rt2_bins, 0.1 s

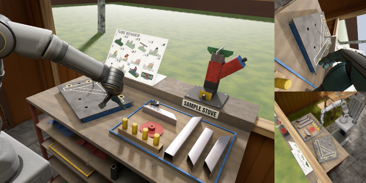R 487 -148 171, 43 -20 -88, 43 90 0, 71, tips 13 -3 105, 18 81 106, 3 82 105. Base. Camera -64 -548 604, 76 43 -48, 51 -86 4

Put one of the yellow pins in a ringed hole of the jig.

0 128 127 125 128 128 128 91 128 131 128 128 125 128 128 125 128 128 128 128
